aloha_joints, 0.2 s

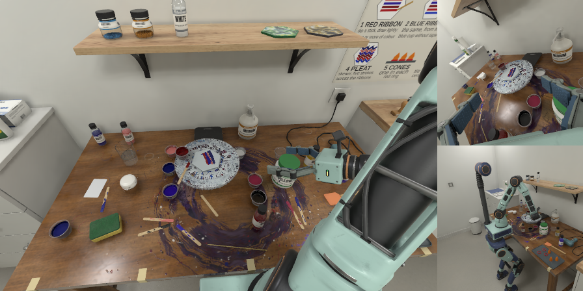R joints 43 26 -12 130 68 79 37, 400 -89 233, 55 73 -41, 71 -67 -23, 138. Torso joints 346. Base. Head -4 45. Camera 2 130 704, 71 -5 -71, -7 -100 0
[0.755, 0.454, -0.207, 2.265, 1.180, 1.382, 0.651, 1.00, 0.346, 0.000, 0.000, 0.000, -0.069, 0.784]

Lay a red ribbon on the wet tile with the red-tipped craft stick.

[0.755, 0.455, -0.207, 2.264, 1.180, 1.384, 0.651, 1.00, 0.346, 0.002, 0.008, 0.005, -0.069, 0.784]
